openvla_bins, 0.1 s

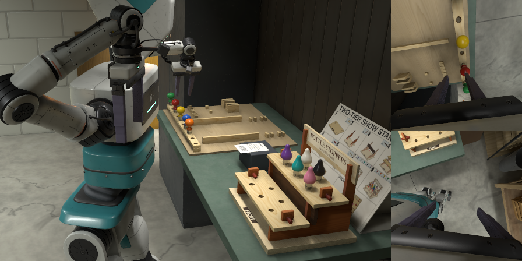R -161 -9 1124, -2 93 37, -17 37 -92, 128. L -59 -180 2164, -12 72 69, -97 8 -24, 50. Base. Camera 786, 2 -93 -37

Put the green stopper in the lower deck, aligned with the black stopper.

128 128 128 128 128 128 255 118 123 144 133 128 129 99 128 128 128
